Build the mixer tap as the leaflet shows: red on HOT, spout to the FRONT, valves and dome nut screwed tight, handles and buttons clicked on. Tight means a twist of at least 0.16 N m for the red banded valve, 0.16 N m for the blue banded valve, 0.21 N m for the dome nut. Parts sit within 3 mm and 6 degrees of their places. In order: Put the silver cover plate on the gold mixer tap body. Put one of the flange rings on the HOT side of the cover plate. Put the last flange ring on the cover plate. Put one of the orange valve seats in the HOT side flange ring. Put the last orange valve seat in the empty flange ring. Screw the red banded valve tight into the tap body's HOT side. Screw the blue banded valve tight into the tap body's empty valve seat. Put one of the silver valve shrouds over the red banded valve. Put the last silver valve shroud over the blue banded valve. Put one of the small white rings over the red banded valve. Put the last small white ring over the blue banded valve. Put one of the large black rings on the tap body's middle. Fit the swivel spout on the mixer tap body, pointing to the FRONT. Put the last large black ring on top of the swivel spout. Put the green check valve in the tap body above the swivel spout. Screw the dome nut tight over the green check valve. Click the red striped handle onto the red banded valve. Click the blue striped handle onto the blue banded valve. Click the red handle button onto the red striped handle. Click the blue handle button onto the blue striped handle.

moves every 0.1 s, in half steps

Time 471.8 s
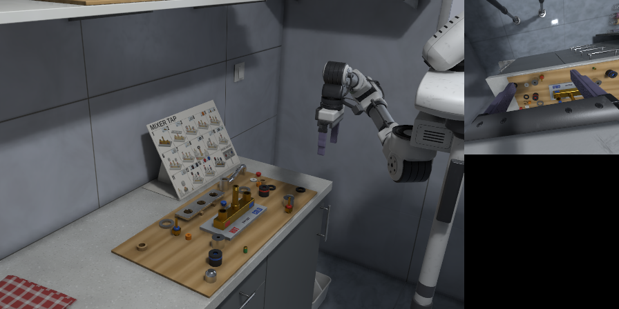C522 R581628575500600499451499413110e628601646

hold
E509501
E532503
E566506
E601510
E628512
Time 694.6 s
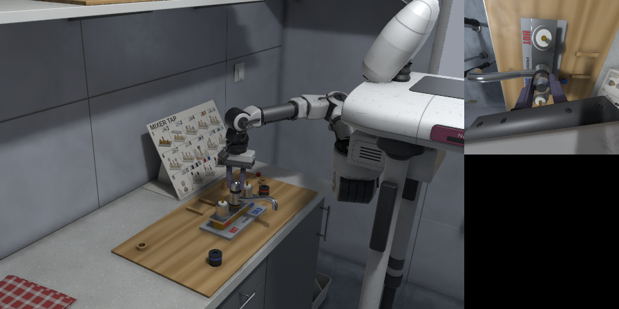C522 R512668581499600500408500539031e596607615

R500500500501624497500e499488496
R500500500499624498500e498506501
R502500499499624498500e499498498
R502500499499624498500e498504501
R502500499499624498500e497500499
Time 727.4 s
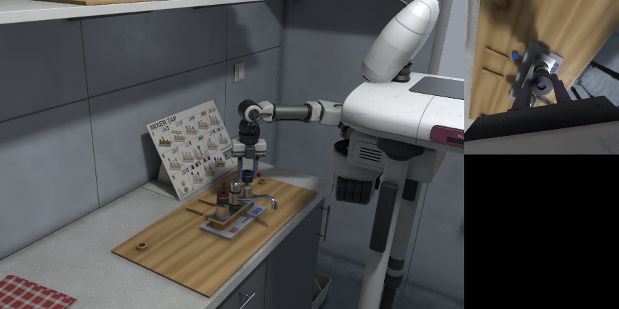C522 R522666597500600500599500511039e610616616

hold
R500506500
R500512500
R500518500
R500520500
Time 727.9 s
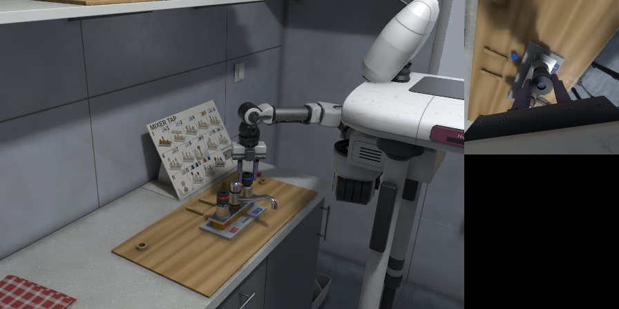C522 R522668597500600500599500511039e610617616

R500518500
R500516500
R500518500
R500522500
R499522498
R499522498
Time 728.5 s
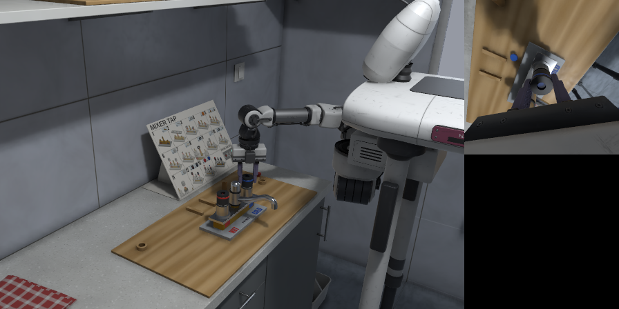C522 R522670597499600501599501511039e610618616

hold
hold
R499508498
R499496498
R499492498
hold
hold
R499492498500500500510
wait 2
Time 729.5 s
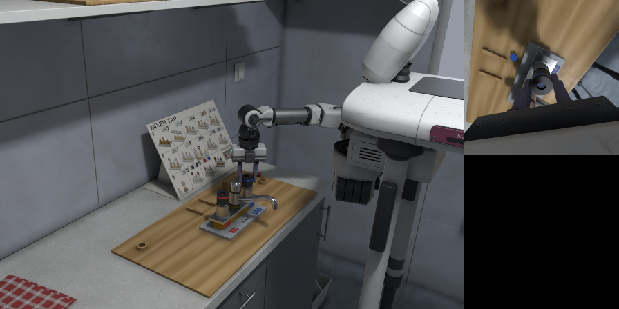C522 R522670597500600500599500511039e610618616

hold
hold
hold
hold
hold
R501478502
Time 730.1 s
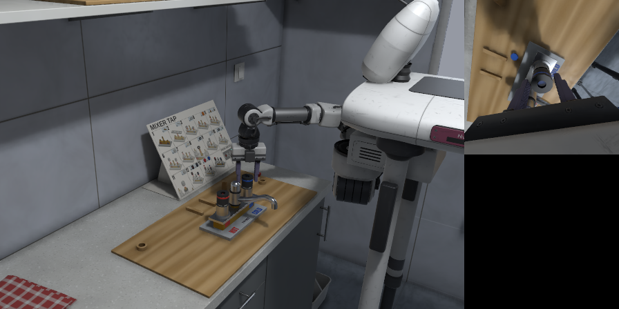C522 R522669597500600500599500511049e610617616

R502458511500500500487
R510464548
R519488591
R525514618e535530499
R524528621
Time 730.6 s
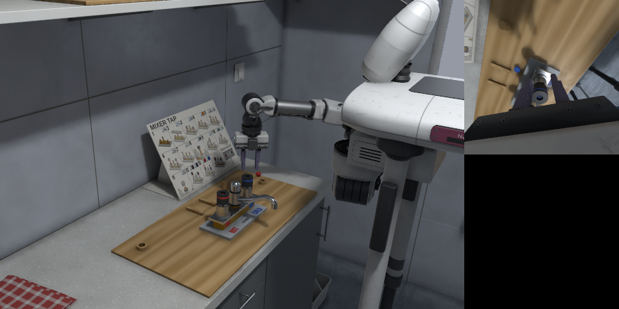C522 R526664612500600500599500511036e615617615

R525540618
R525544618
R525548618
R525550618
R524554613
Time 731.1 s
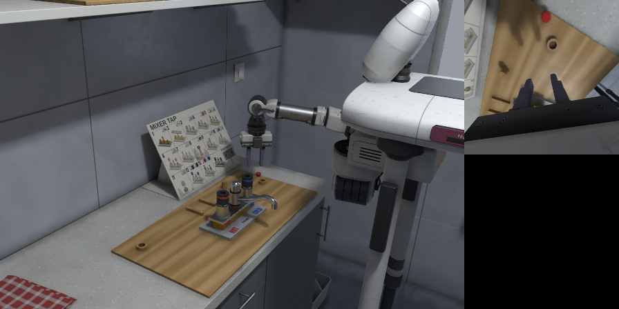C522 R532675642500600500599500511036e618625615

R523556612
R520556604
R516554590
R512544562
R507532536
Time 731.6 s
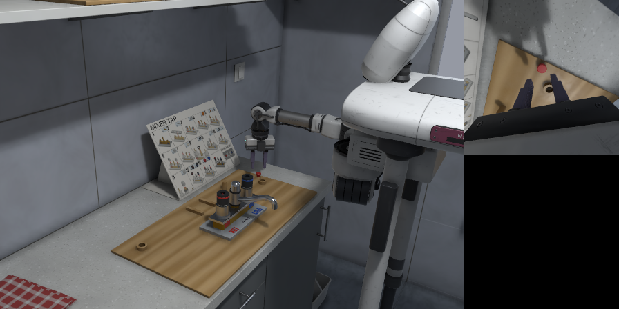C522 R538688666500600500599500511036e613632617

R501518516
R500508507500500500500
hold
hold
hold
hold
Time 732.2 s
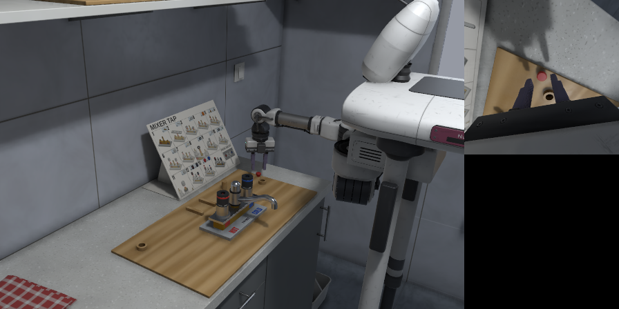C522 R538690668500600500599500511036e612633617

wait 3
R500510500
R499522498
R499528498
R500526500
hold
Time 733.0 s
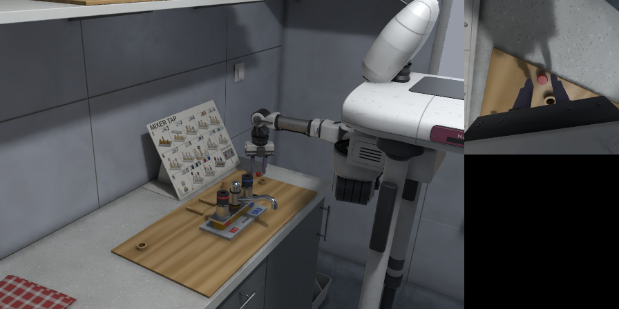C522 R538694668500600500599500511036e612635617

R502506499
hold
R500500500500500500464
hold
R500502500
hold
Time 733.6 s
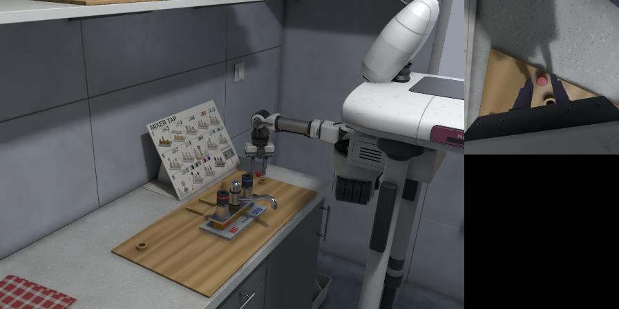C522 R538696668500600500599500511033e613636617

hold
hold
hold
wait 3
R499476498
R496450491
